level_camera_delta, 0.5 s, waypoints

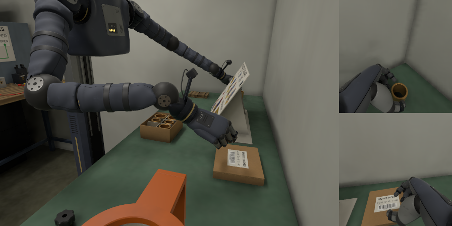R 157 274 555, 42 74 52, 77 0 -64, 22, tips 16 21 124, 15 73 125, 6 43 74, -10 41 65, -22 39 59. L 456 323 1351, 53 75 -40, -60 0 -80, 34, tips 15 -13 124, 15 -80 125, 6 -43 74, -10 -40 66, -21 -40 59. Base. Camera 385, 0 34 94, 100 1 0

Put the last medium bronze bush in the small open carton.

R499500500500500500501t500500500i500500500m500500500r500500500l500500500 L505511495500500500501t500499500i500501500m500500500l500500500 B500500500
